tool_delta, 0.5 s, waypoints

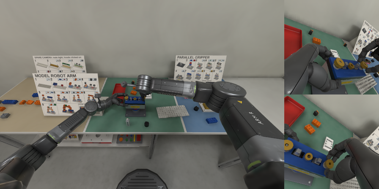R 11 479 451, 1 100 0, 15 0 99, 23, tips 14 25 124, 24 63 126, 6 63 125, -10 40 64, -21 39 57. L -103 518 453, 94 34 -1, -1 0 -100, 53, tips 15 -13 124, 24 -81 125, 6 -81 125, -10 -42 56, -22 -42 51. Base. Head 0 45. Camera 1471, 0 71 71, 100 0 0

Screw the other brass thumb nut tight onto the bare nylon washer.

R500500499500501470480t502516497i499491497m500494498r500500499l501499499 L500500500500500500485t501486498i499507499m500507499r500500500l501501501 B500500500 E500500
